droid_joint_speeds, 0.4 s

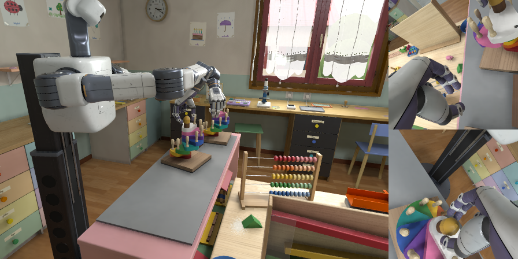R joints 93 -6 -89 68 118 -103 -111, 446 106 1019, 17 2 -98, -97 -16 -18, 35, tips 15 22 124, 24 72 126, 6 72 125, -10 40 66, -22 39 59. L joints 58 48 -38 84 94 -89 -49, 576 274 1000, 0 0 -100, -24 97 0, 22, tips 15 -28 124, 23 -65 125, 6 -65 126, -10 -40 66, -22 -39 60. Torso joints 696. Base. Camera 513 -939 1322, -3 95 -32, 100 3 1

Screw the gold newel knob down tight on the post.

[0.00, 0.00, 0.00, 0.00, 0.00, 0.01, 0.02, 0.74, 0.000, 0.014, 0.000, 0.000, -0.017, 0.000, 0.000, -0.013, 0.000, 0.000, 0.000, 0.000, 0.000, 0.000, 0.000, 0.00, 0.00, 0.00, 0.00, 0.00, 0.00, 0.00, 0.77, 0.000, 0.000, 0.000, 0.000, 0.000, 0.000, 0.000, 0.000, 0.000, 0.000, 0.000, 0.000, 0.000, 0.000, 0.000, 0.001, 0.000, 0.000, 0.000]
